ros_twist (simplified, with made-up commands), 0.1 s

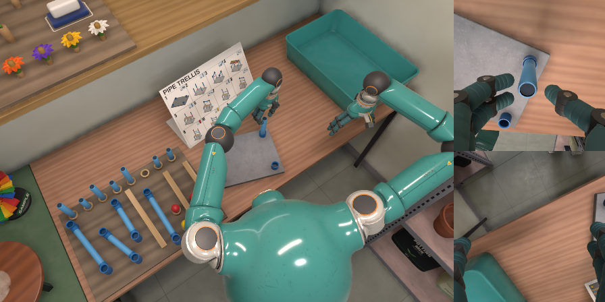R 375 -342 1099, 0 0 -100, 0 100 0, 126, tips 0 -75 146, 12 74 147, -12 74 147. L 554 -77 980, -1 3 -100, 42 -91 -3, 33, tips 0 26 145, 12 -24 146, -12 -25 146. Base. Camera -183 181 2093, 48 -6 -88, -17 -98 -3

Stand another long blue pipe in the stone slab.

right_twist: {linear: {x: 0.000, y: 0.000, z: 0.000}, angular: {x: 0.00, y: 0.00, z: 0.00}}
right_gripper: {position: 0.126}
right_thumb: {thumb_x: 0.000, thumb_y: 0.000, thumb_z: 0.000}
right_index: {index_x: 0.000, index_y: 0.000, index_z: 0.000}
right_middle: {middle_x: 0.000, middle_y: 0.000, middle_z: 0.000}
left_twist: {linear: {x: -0.003, y: 0.094, z: 0.102}, angular: {x: 0.00, y: 0.00, z: 0.00}}
left_gripper: {position: 0.034}
left_thumb: {thumb_x: 0.000, thumb_y: 0.000, thumb_z: 0.000}
left_index: {index_x: 0.000, index_y: 0.000, index_z: 0.000}
left_middle: {middle_x: 0.000, middle_y: 0.000, middle_z: 0.000}
cmd_vel: {linear: {x: 0.000, y: 0.000}, angular: {z: 0.00}}
